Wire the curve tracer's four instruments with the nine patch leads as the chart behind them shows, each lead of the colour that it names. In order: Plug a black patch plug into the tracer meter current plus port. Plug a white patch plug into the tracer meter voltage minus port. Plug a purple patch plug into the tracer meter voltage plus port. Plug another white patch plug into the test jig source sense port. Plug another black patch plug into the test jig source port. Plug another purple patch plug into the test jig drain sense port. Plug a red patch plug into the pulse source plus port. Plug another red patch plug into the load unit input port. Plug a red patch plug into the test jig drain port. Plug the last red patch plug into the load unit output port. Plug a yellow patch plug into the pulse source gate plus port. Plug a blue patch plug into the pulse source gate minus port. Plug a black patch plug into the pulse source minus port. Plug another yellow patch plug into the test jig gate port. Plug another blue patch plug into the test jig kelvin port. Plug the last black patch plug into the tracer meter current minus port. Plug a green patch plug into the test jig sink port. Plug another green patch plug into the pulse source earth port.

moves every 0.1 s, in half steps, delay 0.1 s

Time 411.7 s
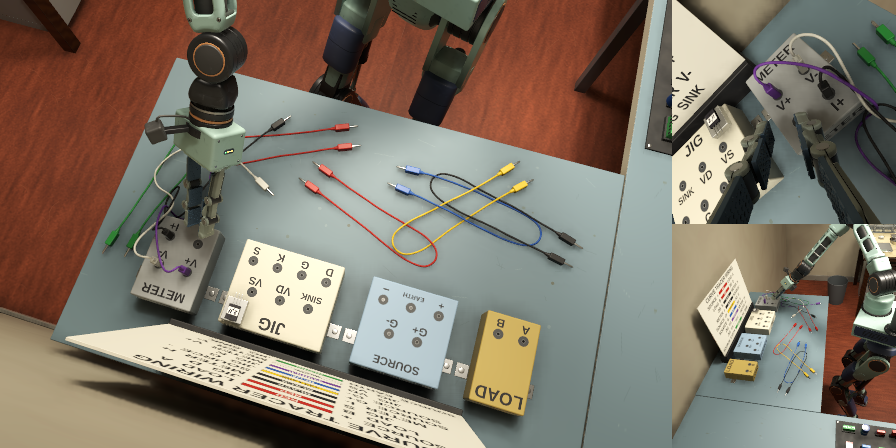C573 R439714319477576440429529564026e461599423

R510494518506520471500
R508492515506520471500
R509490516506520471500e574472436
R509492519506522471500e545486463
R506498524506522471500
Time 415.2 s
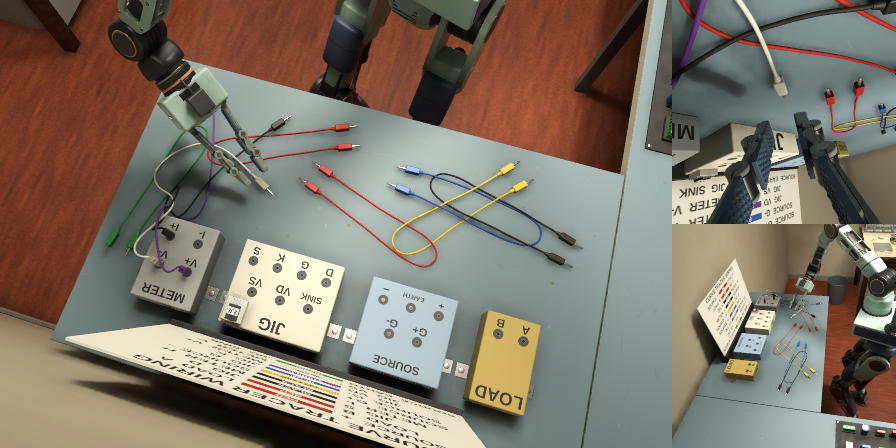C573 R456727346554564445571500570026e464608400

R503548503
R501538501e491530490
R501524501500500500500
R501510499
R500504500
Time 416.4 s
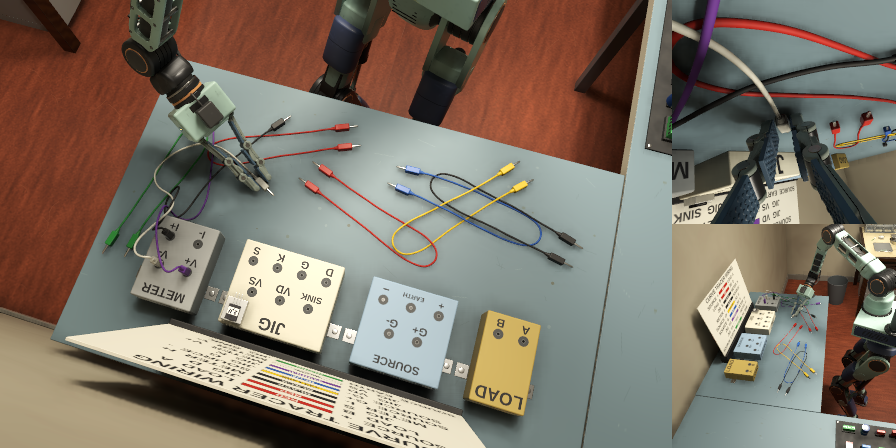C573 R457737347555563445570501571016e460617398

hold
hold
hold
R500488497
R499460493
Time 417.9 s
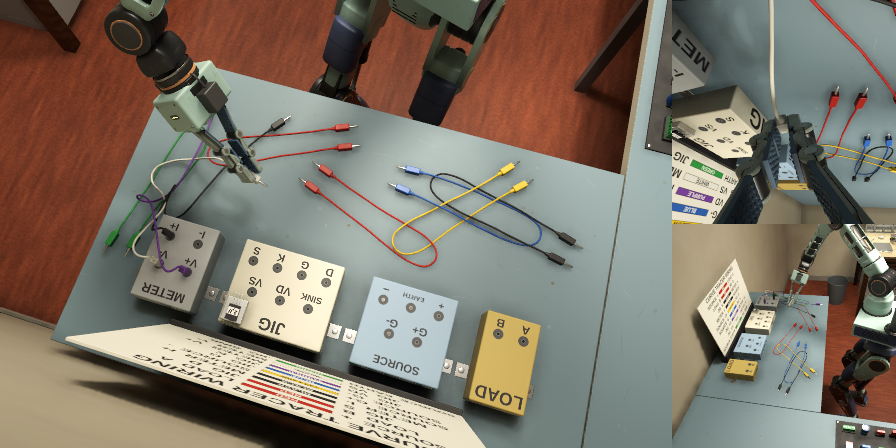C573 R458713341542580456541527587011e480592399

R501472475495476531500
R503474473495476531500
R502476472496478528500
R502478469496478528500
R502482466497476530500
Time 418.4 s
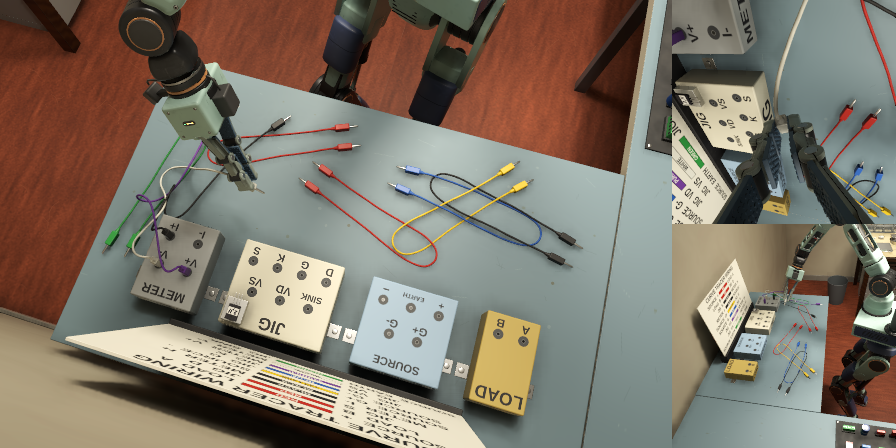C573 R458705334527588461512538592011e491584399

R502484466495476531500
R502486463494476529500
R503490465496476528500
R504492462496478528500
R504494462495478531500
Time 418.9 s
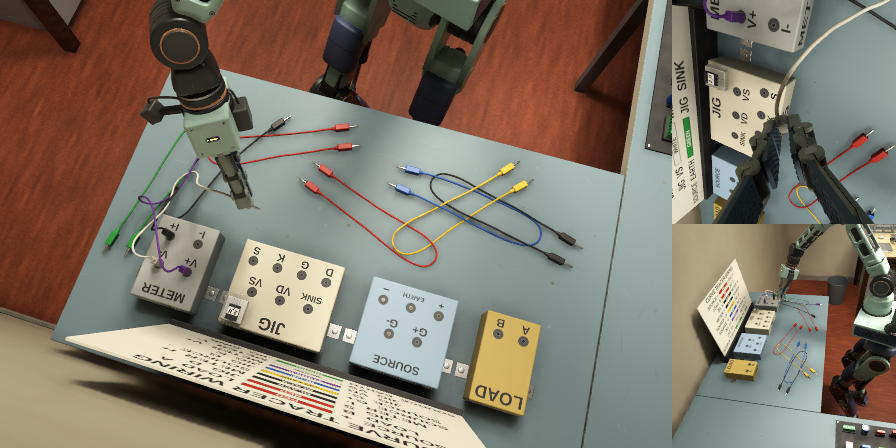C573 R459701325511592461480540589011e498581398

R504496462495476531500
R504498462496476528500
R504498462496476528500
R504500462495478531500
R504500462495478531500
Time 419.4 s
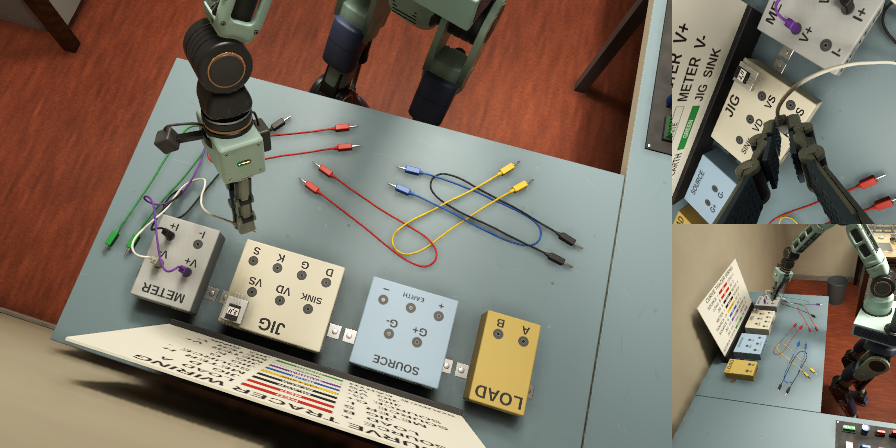C573 R460700314495591458450534580011e504580396

R504504462494476529500
R504506462496476528500
R502506463496476528500
R504510462495476531500
R503514465495476531500
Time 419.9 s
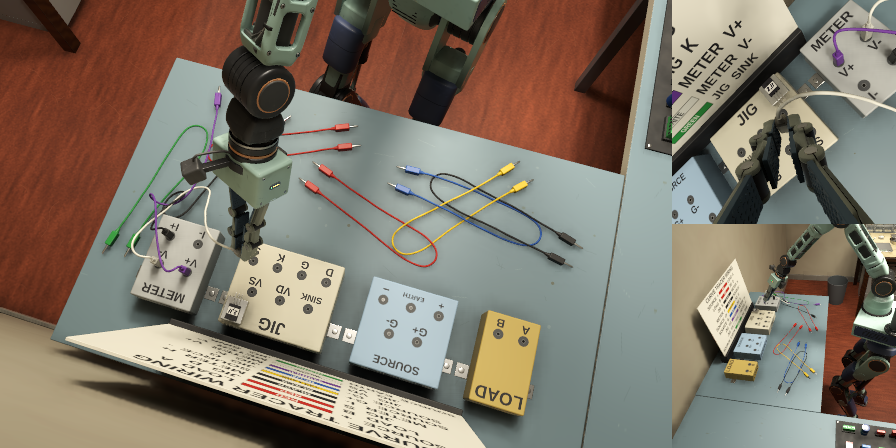C573 R461701304480585452427520565011e507582392

R505522466496478528500
R503536470496478528500
R503546479496484520500
R501548489498492510500
R502536496
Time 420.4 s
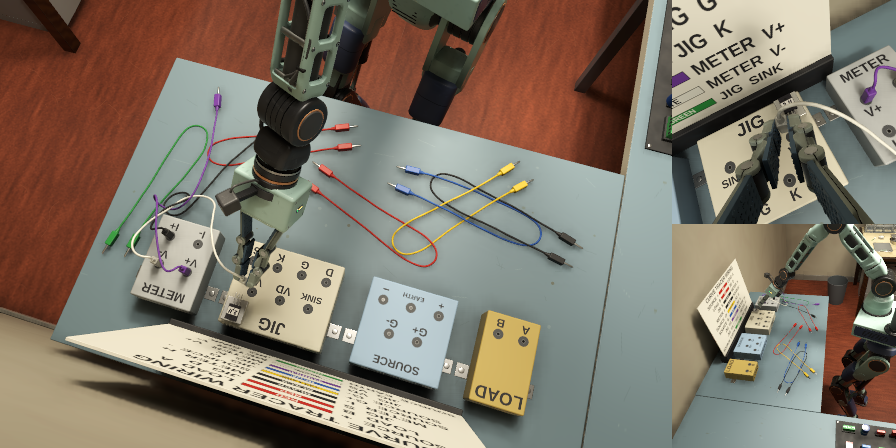C573 R461709295469577444413501549011e505588385

hold
hold
R500500503
hold
R500500500
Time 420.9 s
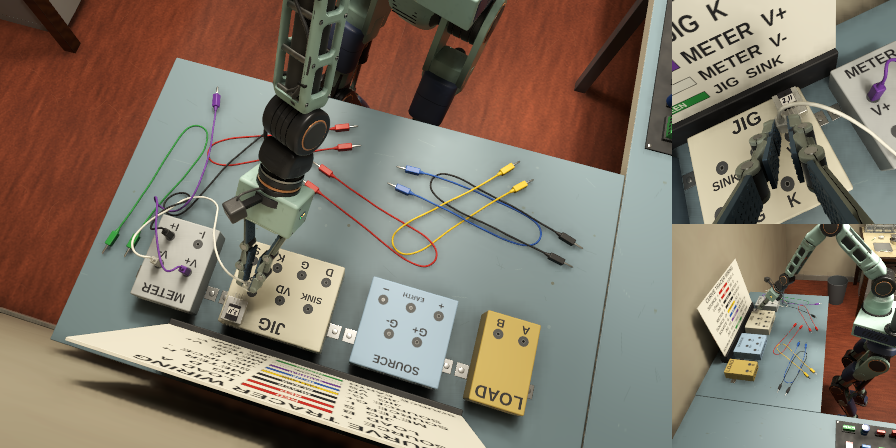C573 R461714295469576443412500548011e503591383

hold
hold
R500510500
R497520500
R497526500
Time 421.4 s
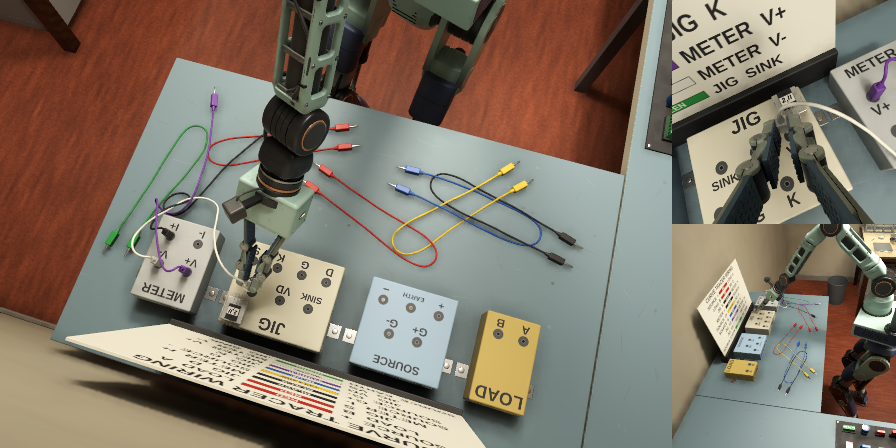C573 R461715295469576443412500548011e503591382

R499524501
R500522500500498500500
R500520500
R500512500
R500508500500500500500
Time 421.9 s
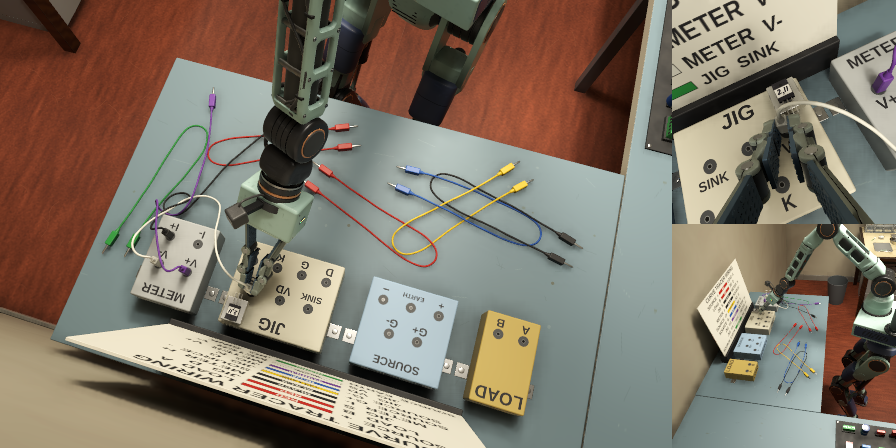C573 R461720295470576443412500547011e500595380

hold
hold
R500516500
R500522500
R500528500
R499530499504500499500
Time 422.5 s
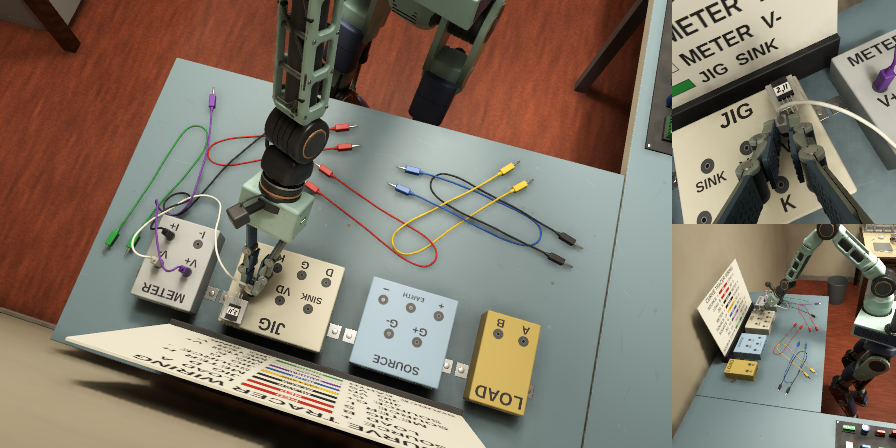C573 R461722295469576442412500547011e499596380

R499536499506500497500
R499540499507500496500
hold
R499534501
hold
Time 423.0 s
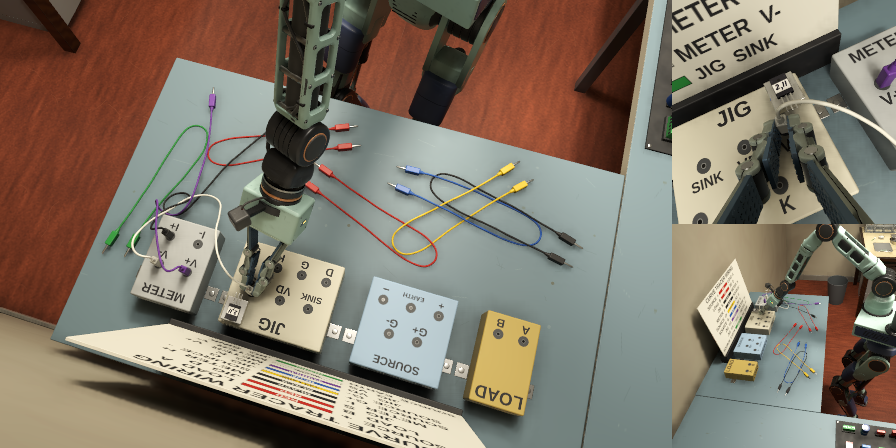C573 R461723295469576443412500547011e499597378

hold
R499520501503500497500
R499508501
R499500501
R499492501501500499500
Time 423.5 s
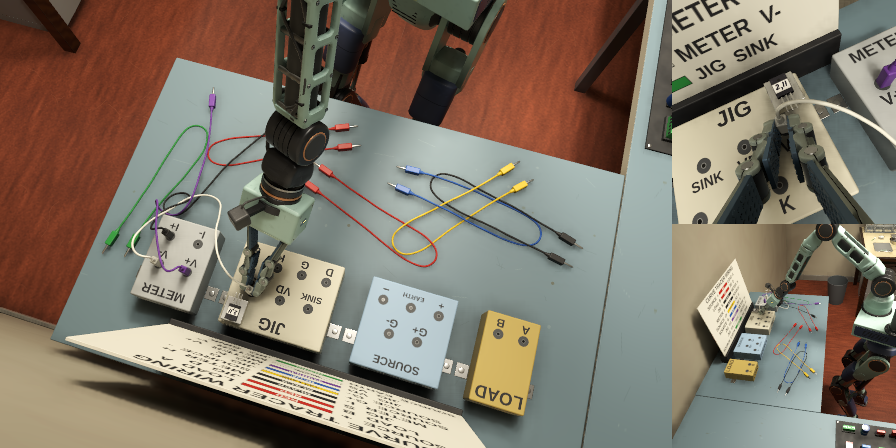C573 R461723295469576443412500547011e498597379

R499494501500500500500
R499496501
hold
hold
R500498503500500500515
hold
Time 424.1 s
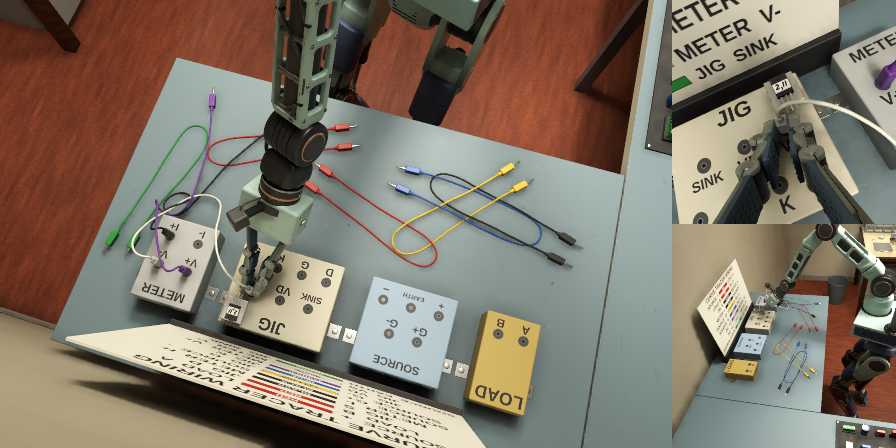C573 R461723295470576443412500547011e498597379

hold
R500500500
hold
hold
R507488510
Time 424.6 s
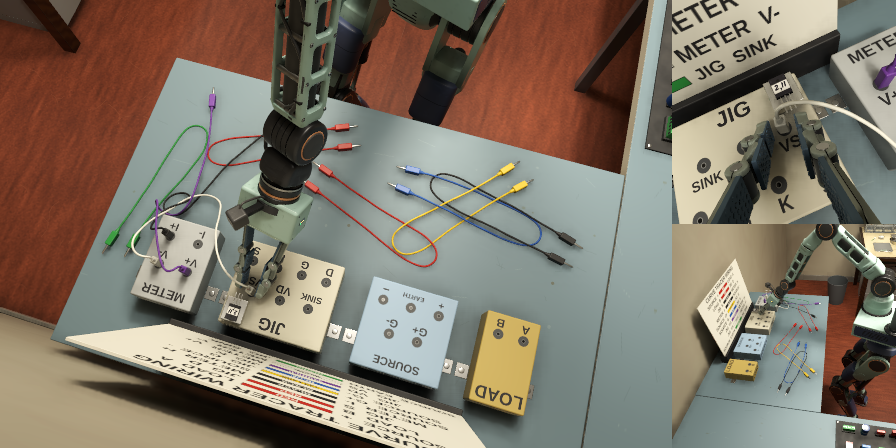C573 R461723295470576443412500547026e498596379

R514464528
R516448545506502497500
R511450557516506488500
R505464557525506480500
R498472555529506479500
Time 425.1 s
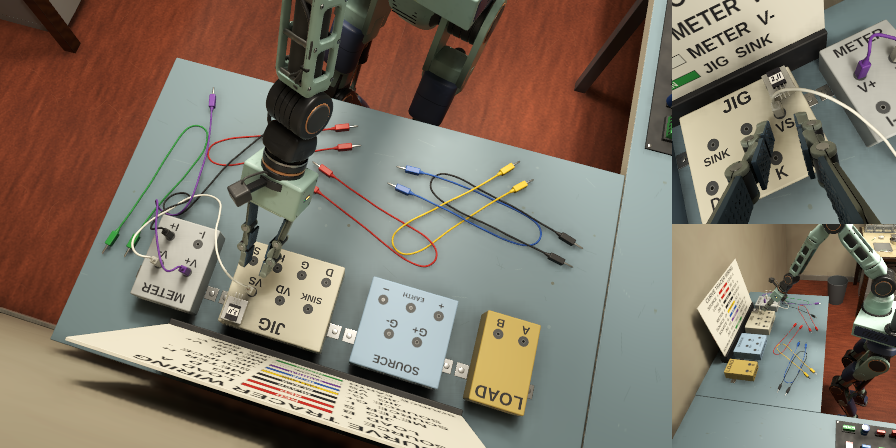C573 R464714304472580447413501549026e504587387

R493482552529508479500
R489488553531508478500e523498493
R483490553531508478500e508506488
R483494553531508478500e492512485
R480498553531508478500e481520482
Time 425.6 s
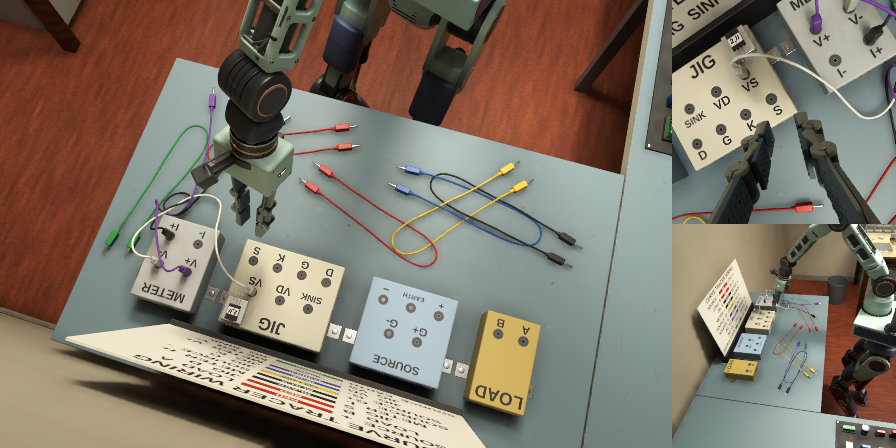C573 R461709318487595473417505555026e511583388

R477500553531508478500e474526480
R477502553530508476500e469532477
R476504551528506477500
R477504550528506477500
R476504551529508479500
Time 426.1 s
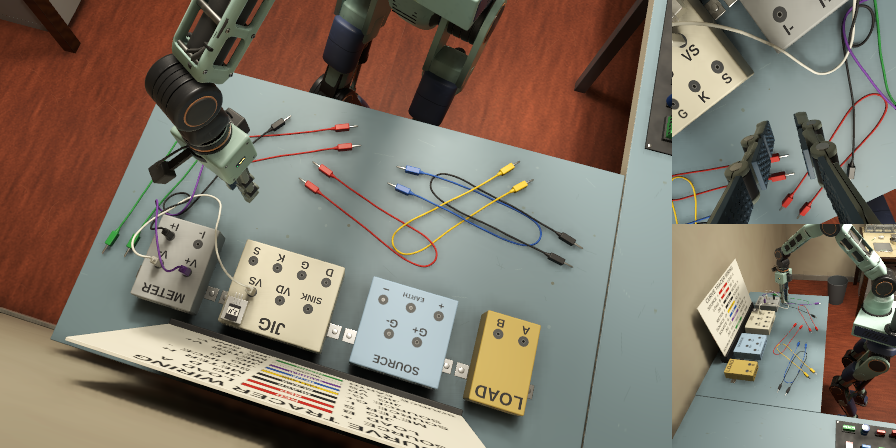C573 R456709333507600500422506562026e503590383

R476506551529508479500
R477506550529506479500
R476506548530506476500
R476504548530508476500
R473506554527508479500
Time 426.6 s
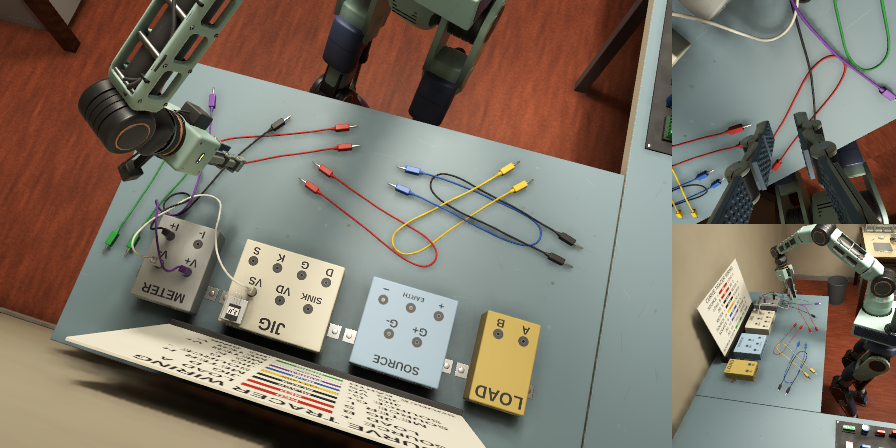C573 R449710346528592526427503568026e490605377

R471506561522506483500
R477504550516504488500
R489502523
hold
hold
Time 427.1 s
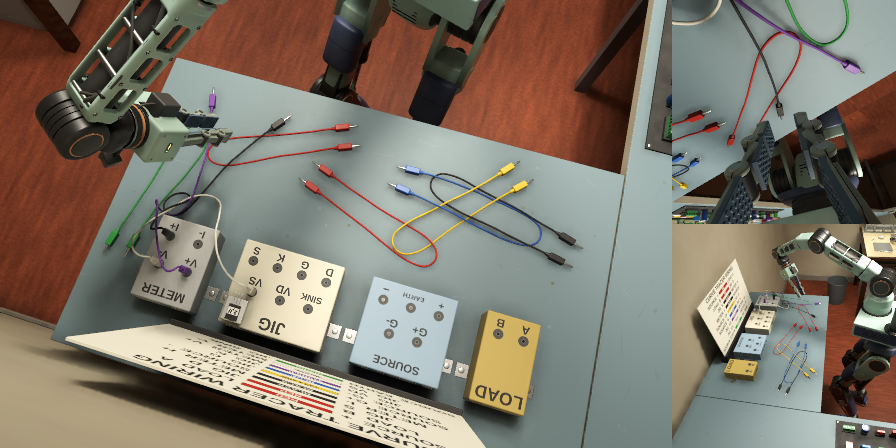C573 R443711358542582539431500572026e479618376

hold
R519510512504502496500
R540522523508504491500
R555530531512508487500
R560532535517510483500
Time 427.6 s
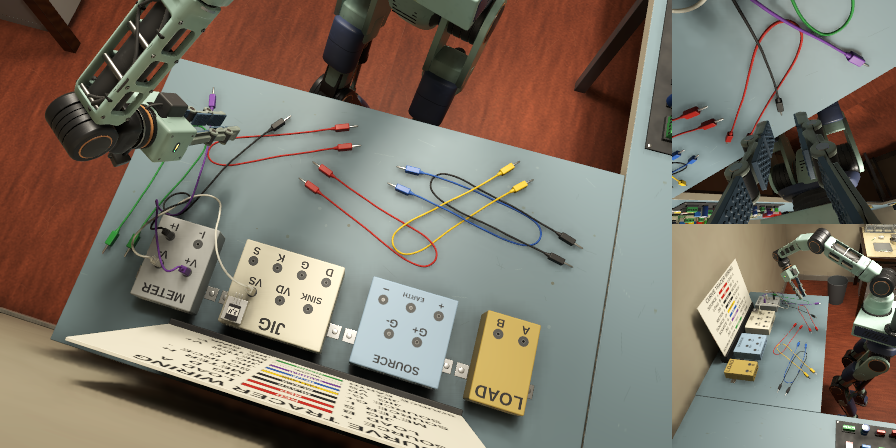C573 R447713361545579541432500573026e480618376

R562532536517510480500
R558530532514510482500
R551526530511506488500
R540520523506502495500
R523512514503502497500
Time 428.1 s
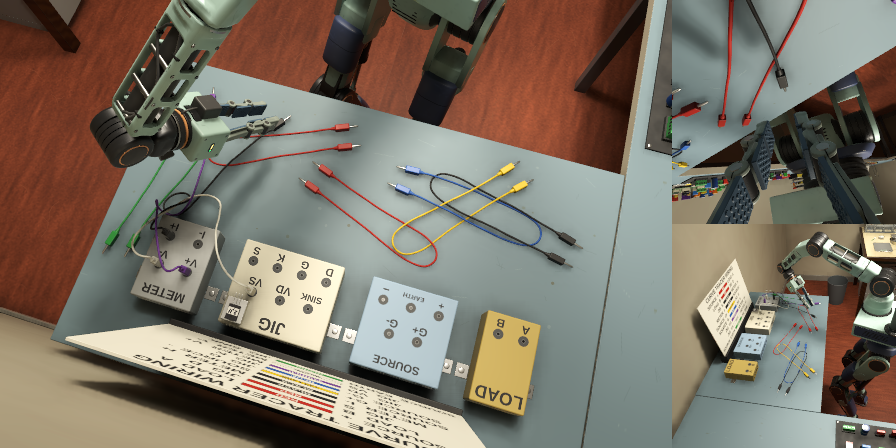C573 R463721370559566547438500578026e480622374

hold
hold
hold
hold
hold
R494522505
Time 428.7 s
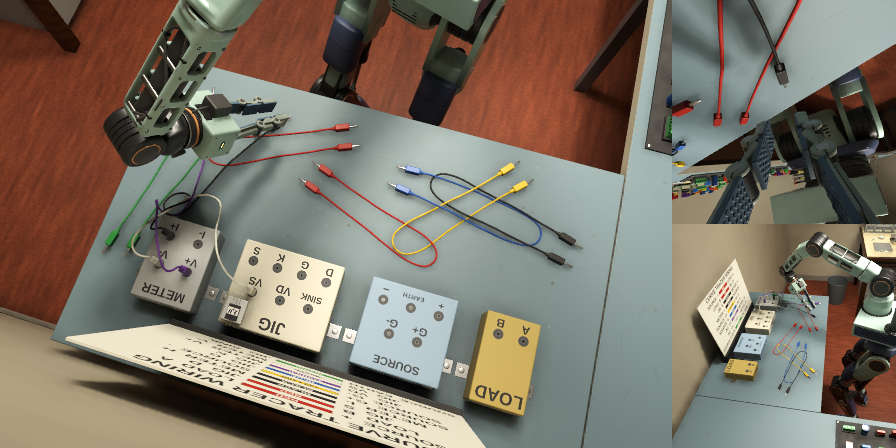C573 R466723372561564547439500579026e480622374

R490546509e489534494
R490556509499500499500e489544491
R495552507e489536497
R497544505499500501500e490528498
R499532501
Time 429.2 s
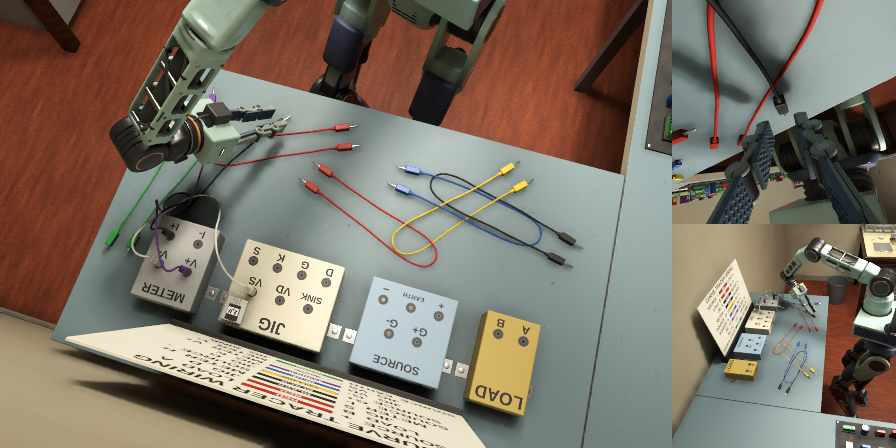C573 R464733373561564547439501579026e477630373

R500518500
hold
hold
R501508499500500503474
hold
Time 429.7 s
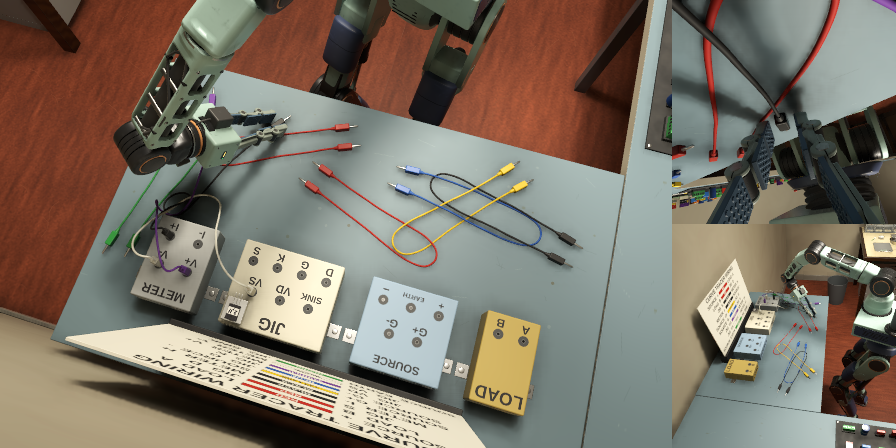C573 R463737374561564546439501579026e476633372

hold
hold
R493506507
hold
R493504507
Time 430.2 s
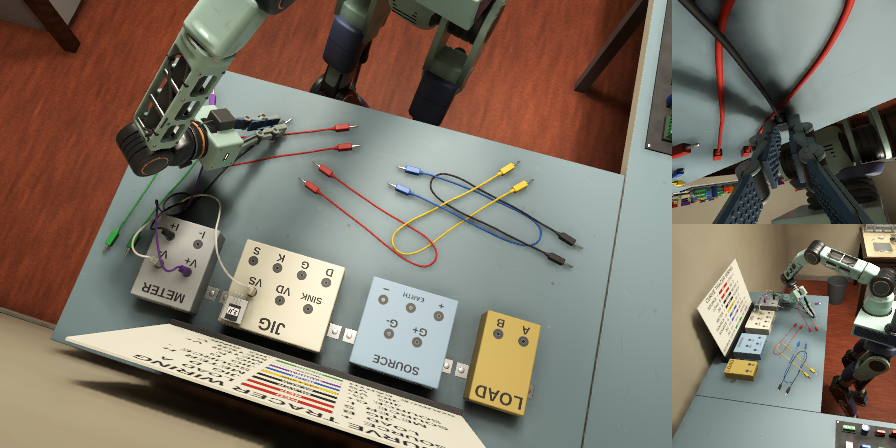C573 R465737372562564546439502579011e477633372

R491492508
R493478507
R499462501
R501456499
R500470500
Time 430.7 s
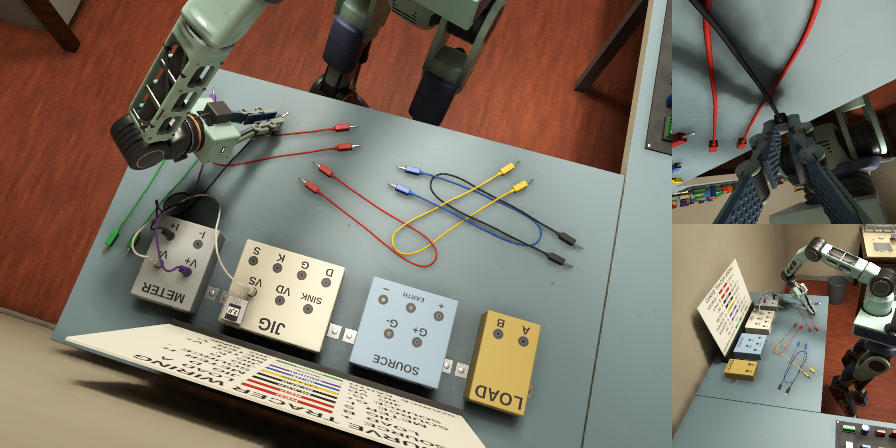C573 R463732373560565546439501579011e478628373

hold
hold
hold
R498468491493498504500
R498438483485496511500
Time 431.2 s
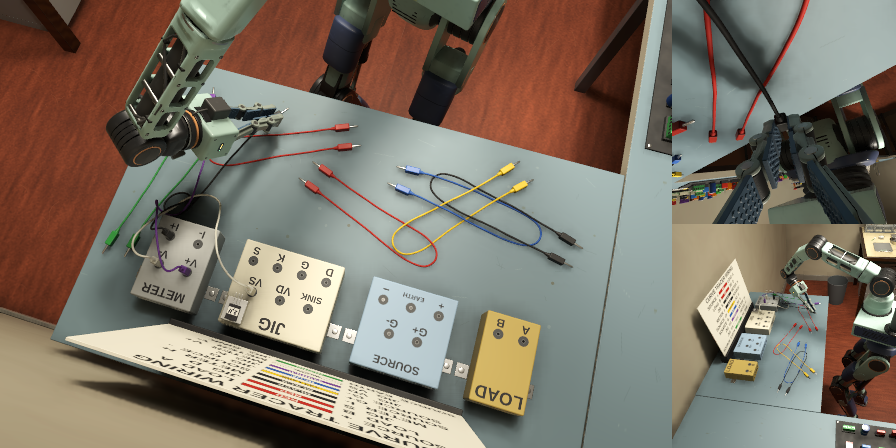C573 R464729373560565546439501579011e478626373

R498430477476492519500
R500442476473490521500
R497448470472490520500
R498454464470490521500
R497458457472490523500
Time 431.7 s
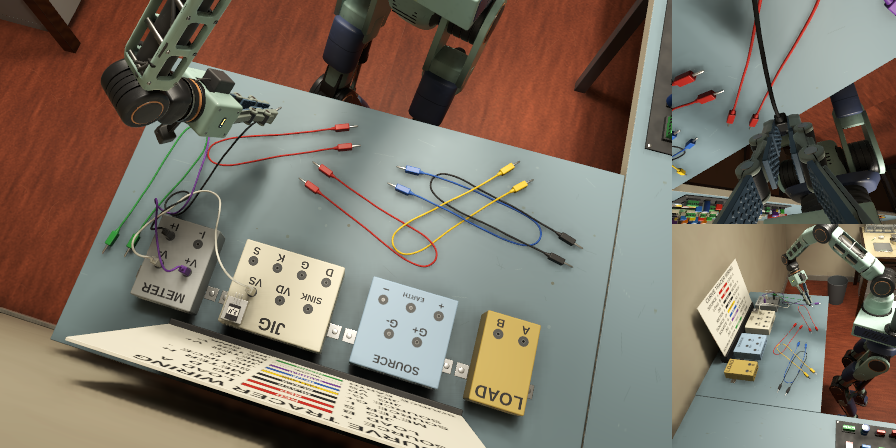C573 R463712367544584532432508573011e489602380

R498464453472490523500
R497470449471490521500
R497476446471490521500
R498480443471492521500
R498484440469490522500
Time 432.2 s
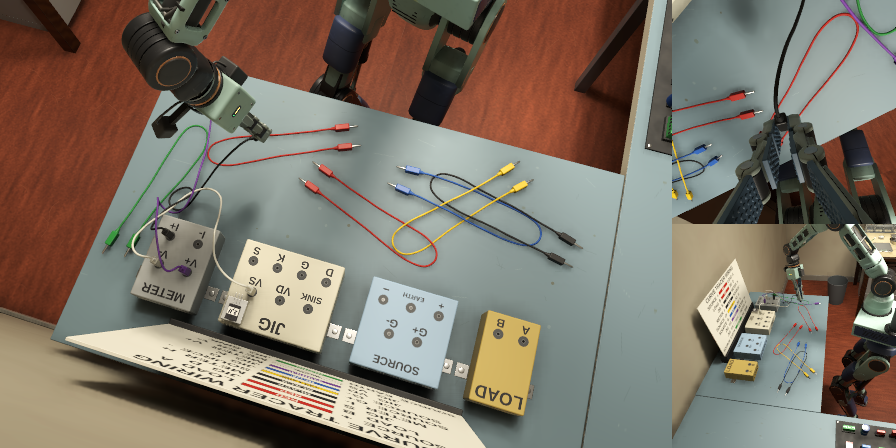C573 R462704353523597511424511563011e500586389

R498488440470490524500
R498490440472492523500
R498494438471490521500
R496496439469490522500
R496498442469490522500
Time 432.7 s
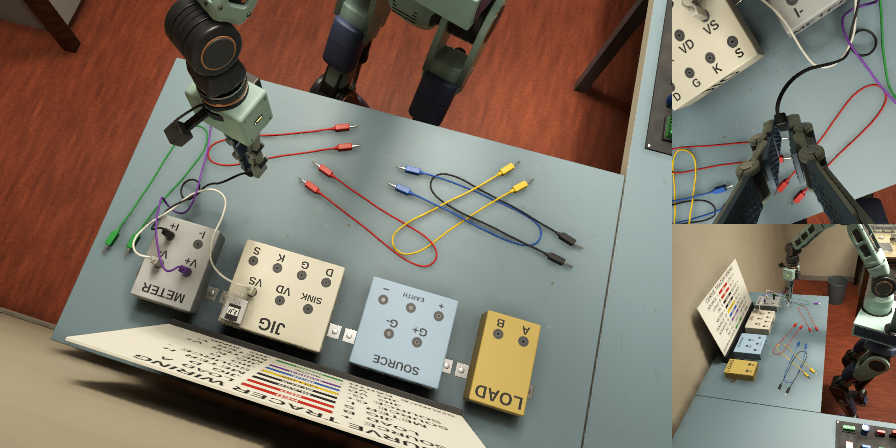C573 R462701336503599484416510553011e507578396

R499500439469490522500
R498504438469490522500
R498506438469490522500
R498510443471490521500
R497516449472492520500
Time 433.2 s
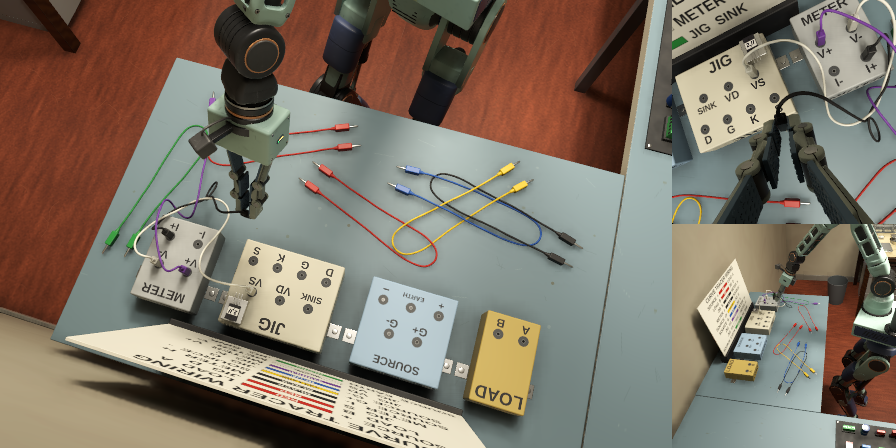C573 R461702320485589457410505542011e507577400

R498530453475492517500
R500544455476492516500
R499546466482494510500
R501542483
R502530496e460532501
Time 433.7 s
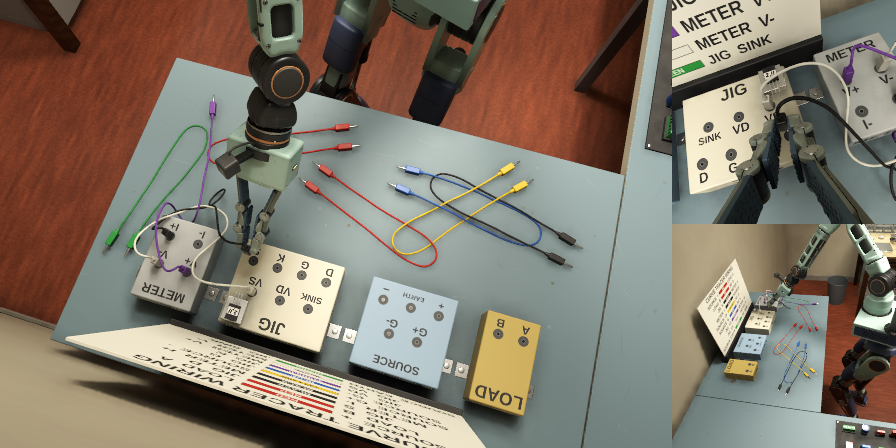C573 R461711309476577440407500536011e484586402

Re480516502
R499502501500500500500
R503500500
hold
hold
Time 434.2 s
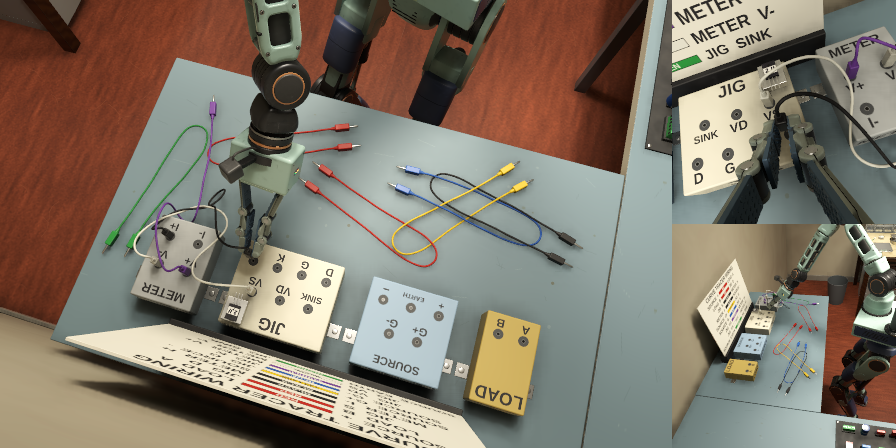C573 R461714309477576440407500536011e479590402

R497510500
R497520500
R497526500499500501500
R500526500
R500522500
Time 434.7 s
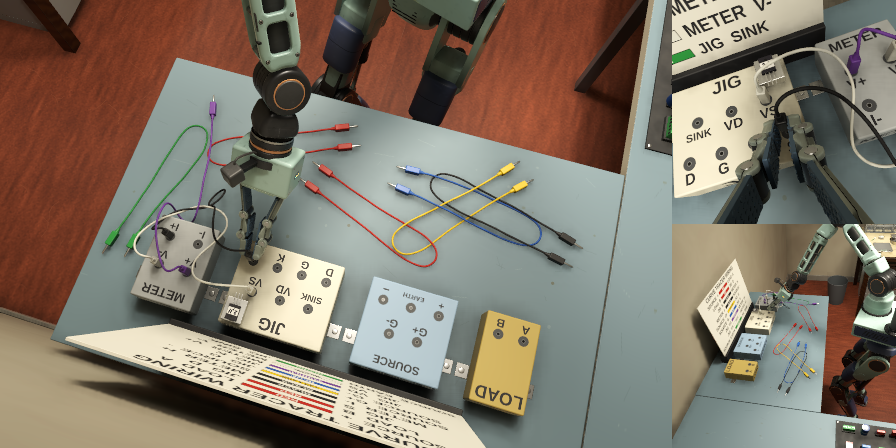C573 R461719309476576440407499536011e476593401

R500520500
hold
R500508500
hold
hold
R500514500
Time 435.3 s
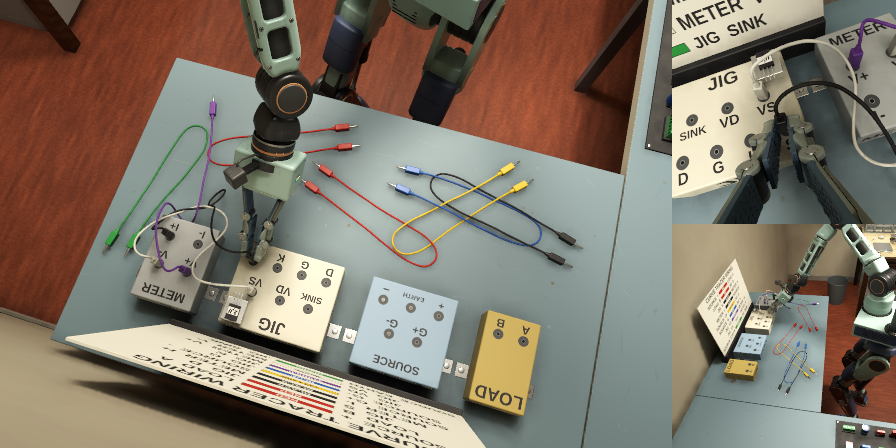C573 R461721309476576439407499536011e474596401

R500522500
R500528500503500497500
R500530500
R500536497506500497500
R500538497
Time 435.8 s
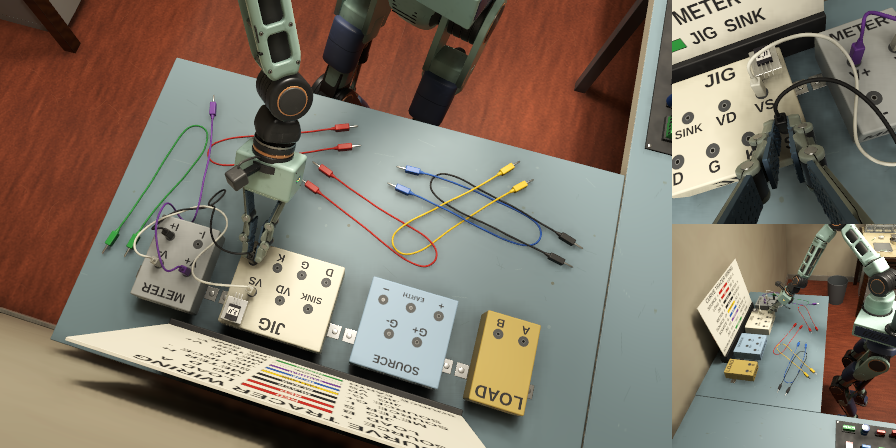C573 R461724309476575439407499536011e472598400

R500534500
hold
R500534500507500496500
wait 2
R500520500506500497500
R500508500
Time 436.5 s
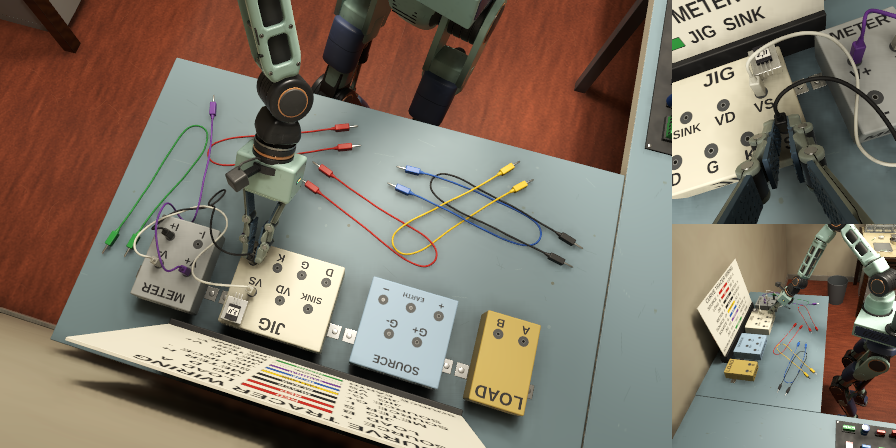C573 R461724309476575439407499536011e472599399

R501500501503500497500
R501494501
hold
R501496501500500500500
R501498501
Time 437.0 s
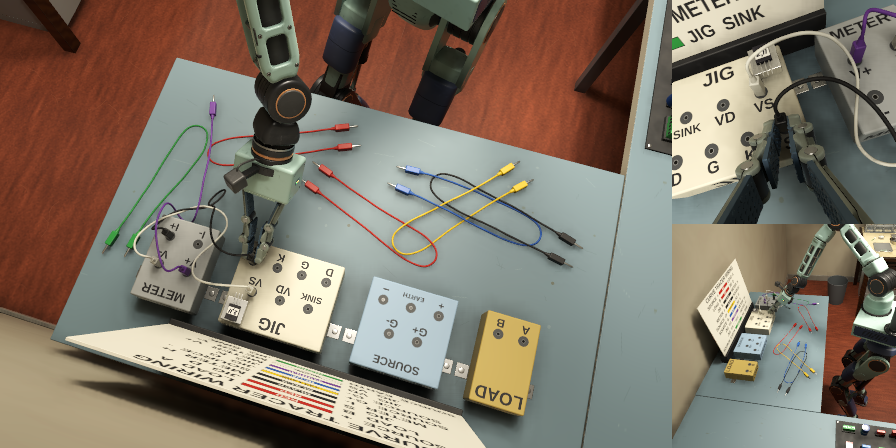C573 R461724309476576440407500536011e473598400

hold
hold
R501498501500500500515
hold
hold
hold
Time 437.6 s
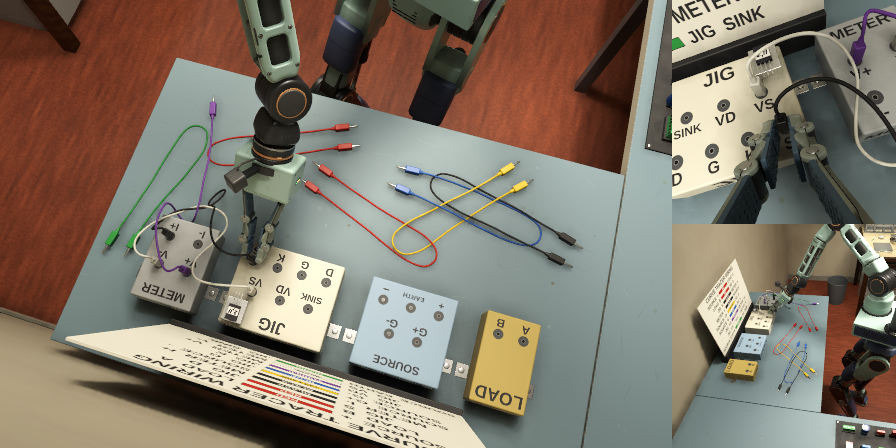C573 R461723309476576439407500536018e473598400

hold
hold
R505486512
R511462530
R510448550507498499500
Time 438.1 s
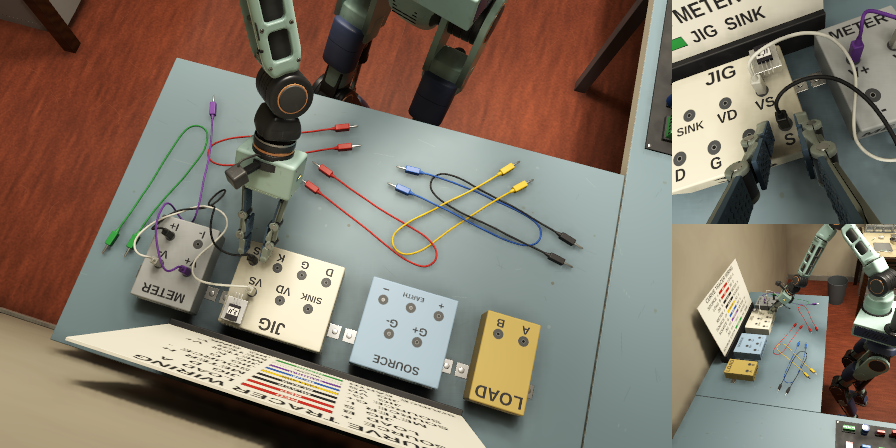C573 R462721311476576440407500536026e473596401

R505452563521496497500
R501464561531494496500
R497474548530494495500
R494480538529494493500
R486486542533494495500
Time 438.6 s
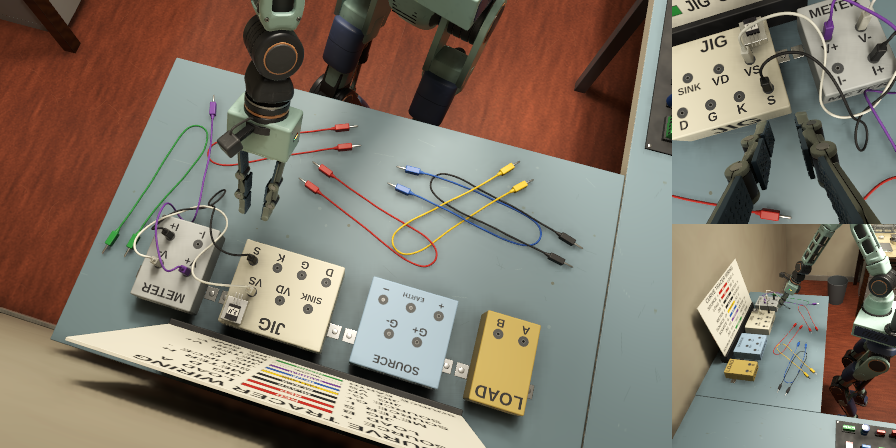C573 R462711326482588455405496531026e495580403

R483486547537494496500e577498458
R480490553539492495500e546508464
R474496558539492495500e527516465
R474500552539492495500e515522463
R474500552540494497500e502526460
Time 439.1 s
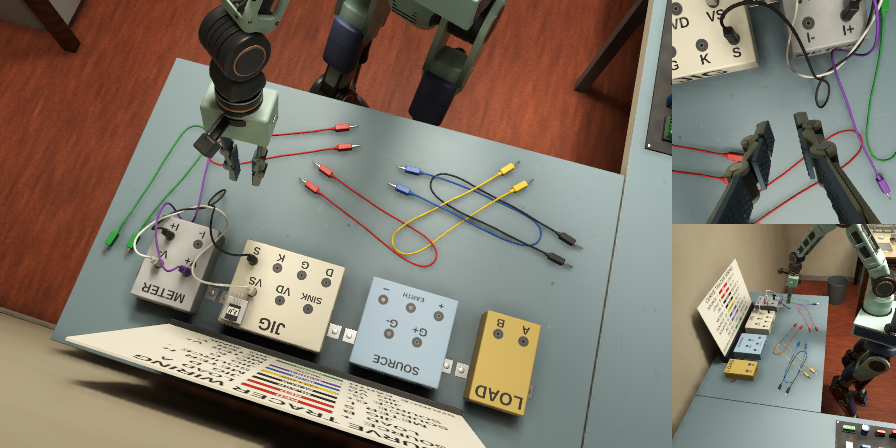C573 R458709339489598485403493523026e511579393

R472502552541494495500e497530460
R472504552539492495500e491536460
R473506551537492494500
R476506551537492494500
R473508551537494494500
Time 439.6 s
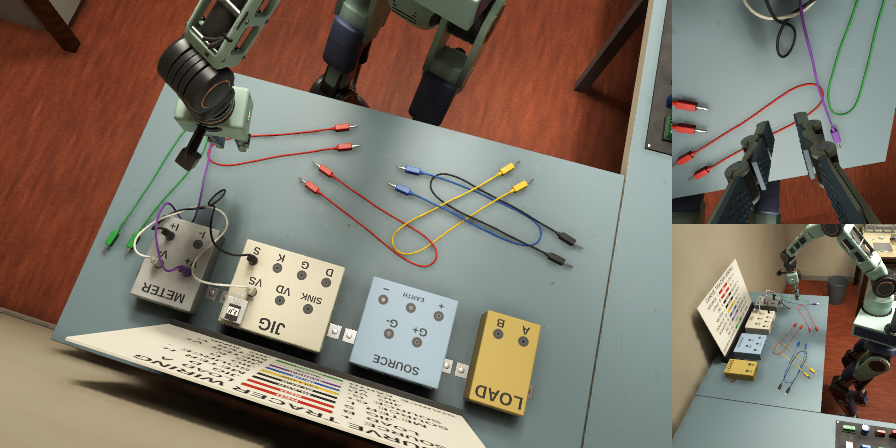C573 R450709353495598520401492513026e510588383

R473510551539492495500
R475512550539492495500
R476512551537492494500
R476516551537492494500
R477518550537492494500
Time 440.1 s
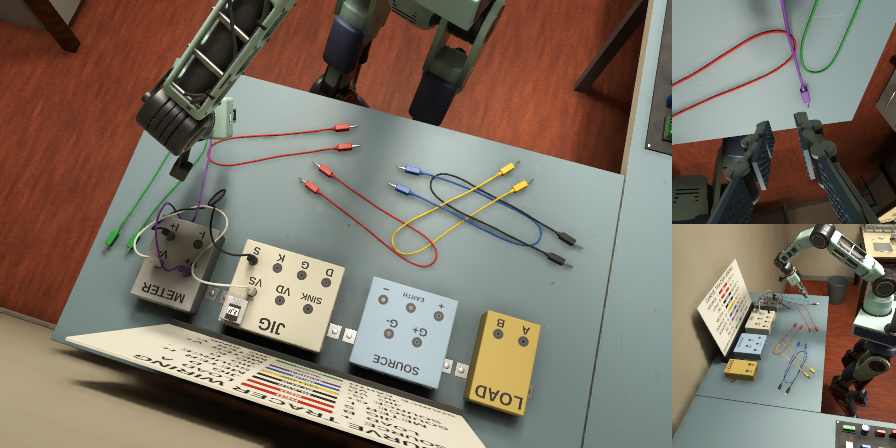C573 R443712367498585553400495503026e504601373

R477524550537492494500
R479530551536494495500
R482536549527496497500
R483542544516496499500
R490530528
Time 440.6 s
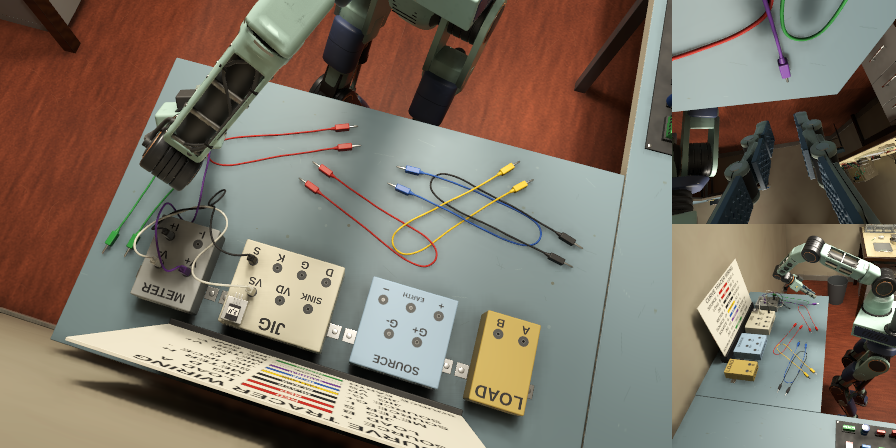C573 R438720381498565576400500497026e498619365

R497512511
R501500501500500500500
hold
R499502499
R495518494
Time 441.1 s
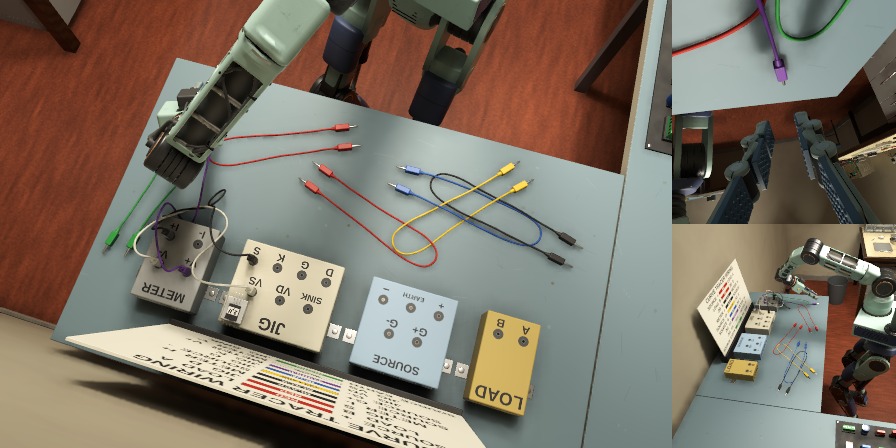C573 R437723383497564577400500496026e497622364

R488540489499502499500e486542491
R486554491e481552490
R491556492500502500500
R496546496
R499534499
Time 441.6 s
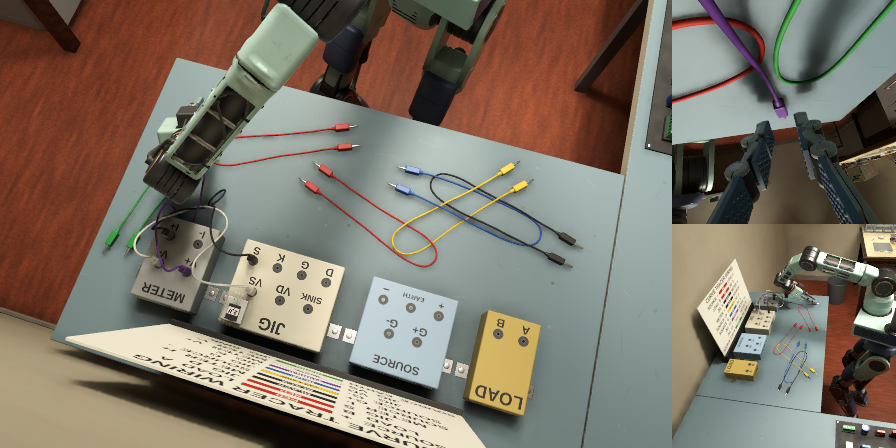C573 R434734381499564577400501498026e493633362

R500520500
hold
hold
R499504499499500499490
R499504499499500499490
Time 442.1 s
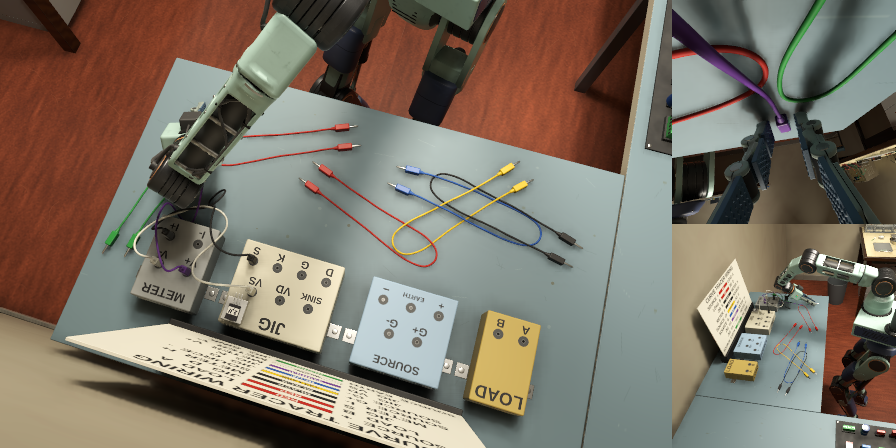C573 R434737381499564577400500498026e492636362

R501504499499500499476
hold
hold
R504502499500500500500
R506492497
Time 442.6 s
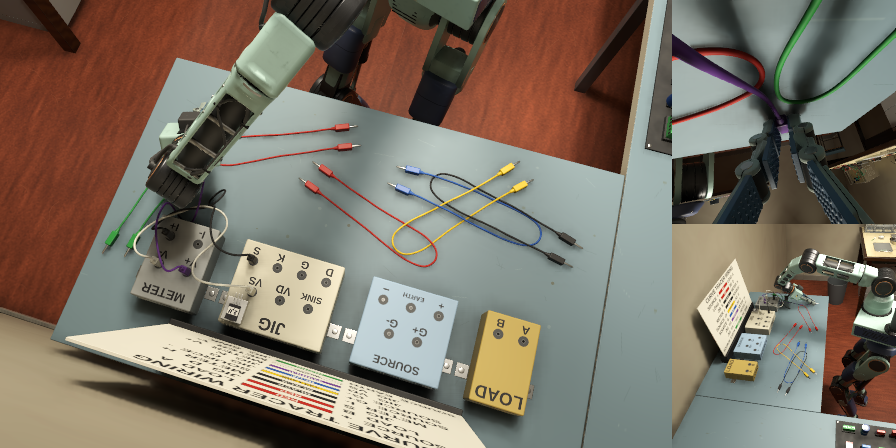C573 R434738381498564576400500498011e492636362

R508466491
R507434483497500500500
R510412475489502502500
R513408467479504503500
R518418460471506504500
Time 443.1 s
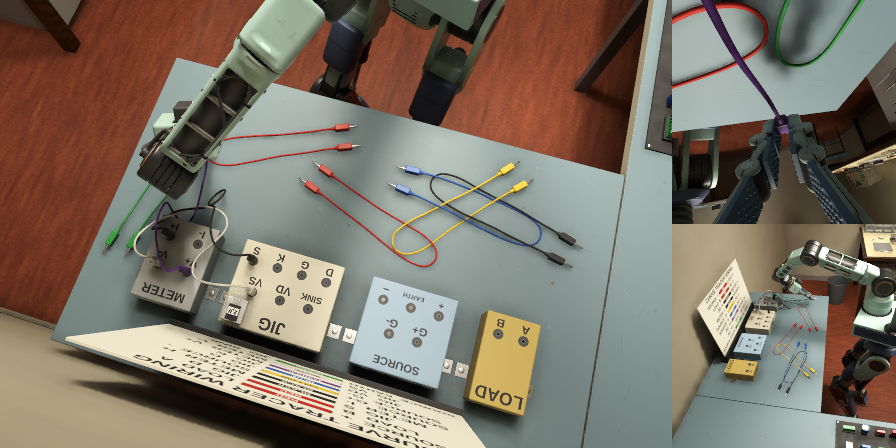C573 R436723377498569572400499499011e495625363

R519432456466508504500
R523442447464508505500e530416540
R525448440464506505500e532428539
R528458432464506505500e531436537
R531468429463508504500e525444537
